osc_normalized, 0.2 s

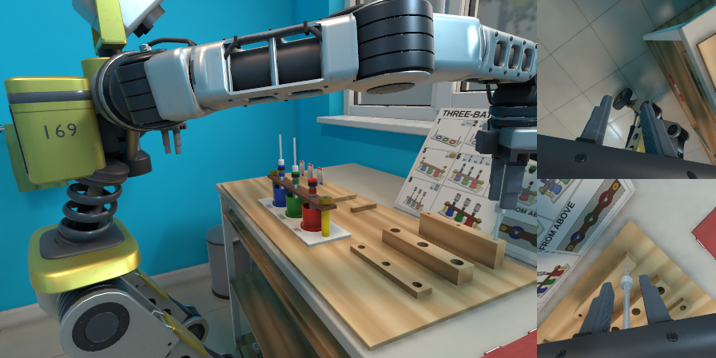R 509 -505 137, 0 0 -100, -77 -64 0, 32. L 270 410 153, 0 0 -100, 49 -87 0, 36. Base. Camera -92 -671 325, 56 78 -26, 80 -59 -5

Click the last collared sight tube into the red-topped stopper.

[-0.001, -0.003, -0.053, 0.000, 0.000, 0.000, 0.41, 0.000, 0.000, 0.000, 0.000, 0.000, 0.000, 0.35, 0.000, 0.000, 0.000]
